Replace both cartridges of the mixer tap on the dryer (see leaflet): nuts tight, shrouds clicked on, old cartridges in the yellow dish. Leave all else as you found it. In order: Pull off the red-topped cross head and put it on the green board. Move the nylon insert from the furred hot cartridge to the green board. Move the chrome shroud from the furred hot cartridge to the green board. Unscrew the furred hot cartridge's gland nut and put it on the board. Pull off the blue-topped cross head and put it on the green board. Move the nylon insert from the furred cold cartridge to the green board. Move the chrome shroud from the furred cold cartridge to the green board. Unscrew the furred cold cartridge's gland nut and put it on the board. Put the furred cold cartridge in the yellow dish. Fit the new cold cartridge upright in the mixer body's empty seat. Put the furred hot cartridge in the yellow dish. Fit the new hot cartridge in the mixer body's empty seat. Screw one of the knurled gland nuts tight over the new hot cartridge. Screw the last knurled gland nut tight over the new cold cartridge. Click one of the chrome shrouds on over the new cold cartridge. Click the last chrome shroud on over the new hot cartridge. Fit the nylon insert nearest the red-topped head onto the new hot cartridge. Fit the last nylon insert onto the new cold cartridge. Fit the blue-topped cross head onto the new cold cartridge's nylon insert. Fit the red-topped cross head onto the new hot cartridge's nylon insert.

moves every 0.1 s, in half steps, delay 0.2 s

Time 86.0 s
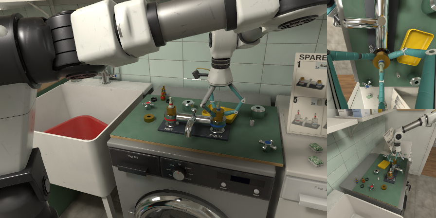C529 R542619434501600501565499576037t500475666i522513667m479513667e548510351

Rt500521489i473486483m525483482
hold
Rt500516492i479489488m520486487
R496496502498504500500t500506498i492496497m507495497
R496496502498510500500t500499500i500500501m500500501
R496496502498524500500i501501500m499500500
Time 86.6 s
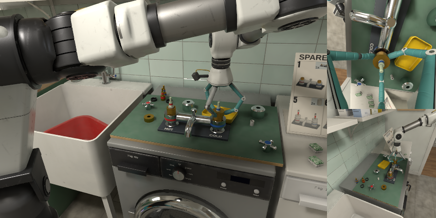C529 R542619434500600501560499580037t500475666i522513667m479513667e548510351

R496496500500542502500t500499499i502501500m499501500
R496498500500578500500t500499499i502501499m499501499e502502504
R498498498500612500500t500496506i504502503m496502503
R498498498500634500500t500495507m495502503
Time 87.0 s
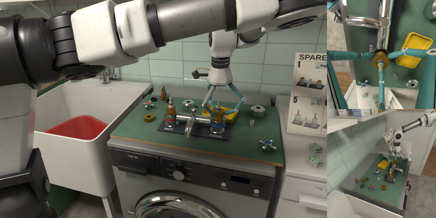C529 R542619434500600500578500563042t500472666i523514667m477515668e548510352

R498498498500644500500t500497505e500494508
R498498500500646500500t500500499i501501501m499500500
R498498500500646500500
R498498500500646500500e500494508
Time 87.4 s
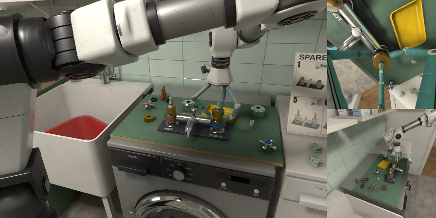C529 R542619434500600500598500483051t500468672i526515670m472516671e548508353

R496496500500646500500t500500499
R498496498500646500500
R498496498500644500500e500492508
R498498498500644500500
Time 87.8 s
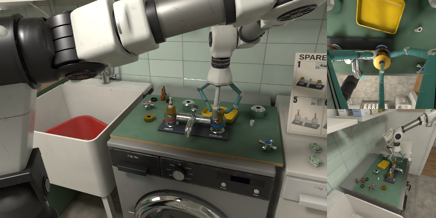C529 R542619434500600500548500412050t500469670i527516670m472516670e548506354

R498498500500646500500
R498498498500646498500e497490510
R498496500500646498500
R496498498500646500500
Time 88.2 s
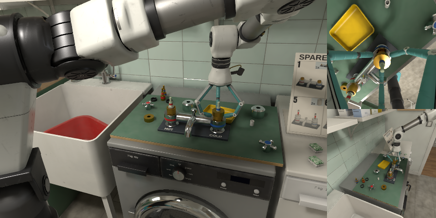C529 R542619434500600500461500408050t500469670i527516670m472516670e547503355

R498496498500646500500e499492512
R498498498500646500500
R498498498500646500500
R498498500500646500500e497488514
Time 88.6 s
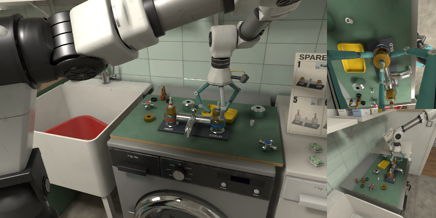C529 R542619434500600500404500473050t500469670i527516670m472516670e546501356

R496496500500644500500
R496496500500644500500
R498498498500636500500e495486516
R498498500500596500500
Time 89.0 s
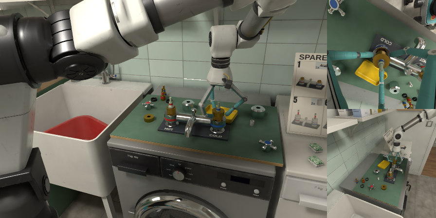C529 R542619434500600500419500558050t500469670i527516670m472516670e545497359

R498498500500550500500
hold
hold
hold
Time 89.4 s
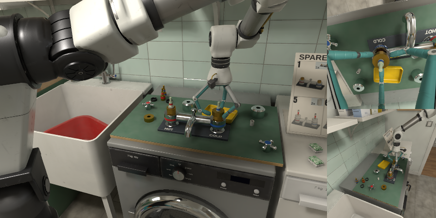C529 R542619434500600500451500587050t500469670i527516670m472516670e545495360

R496498498502496500500t500503497i498498497m503498497
R496498496502494500500t500505497i496497497m505497497
R498498496500492500500
R498496498500488500500t500498500i496498499m504498499
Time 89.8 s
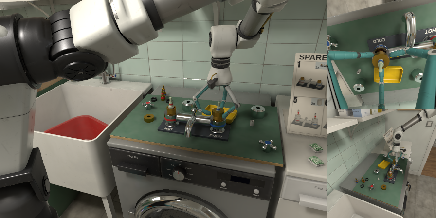C529 R542619434500600500449500586045t500471668i525514668m475515668e545495359

R498496500500480500500i499500500m500499500
R498496500500464500500t500504499i497498499m503498499
R498496498500428500500t500509497i494496497m506496497e506520494
R498498498500390500500t500510496i491494496m509495496
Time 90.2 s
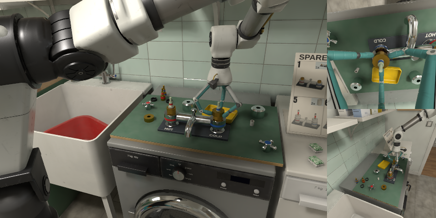C529 R542619434500600500439500579042t500471668i523514668m477513668e545496359

R498498500500366500500i492495496m509496496
R498496500500356498500e508526493
R498496500500354498500
R498496500500354500500i492495496
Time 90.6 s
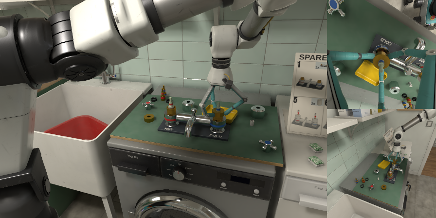C529 R542619434500600500402500518038t500474667i522513667m478512667e546499357

R498496500500354500500e506522494
R498496500500354500500
R498496500500354500500e506524492
R496496500500354498500
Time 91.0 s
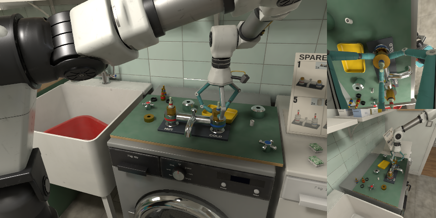C529 R542619434500600500425500434038t500474666i522513667m478512667e547502355

R496496500500354500500
R496496500500354500500e506522496
R498496500500354500500
R498496500502354500500
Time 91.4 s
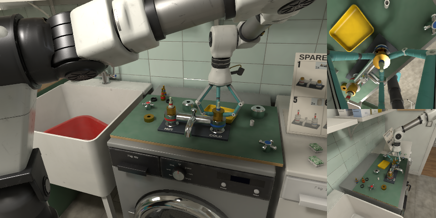C529 R542619434500600500505500400038t500475666i522514667m478513667e547505354

R496496500500354500500e504518498
R496496500500354498500
R496498500500354498500
R496496500500356500500e504518498
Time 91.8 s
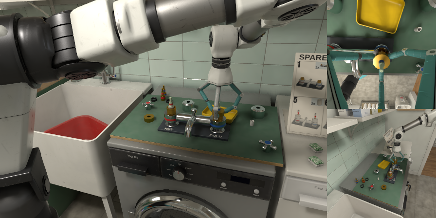C529 R542619434500600500581500442038t500475666i521514667m478513667e548507353

R496496500500356500500
R496496500500354500500
R496496500500354500500e502514500
R496496500500362500500
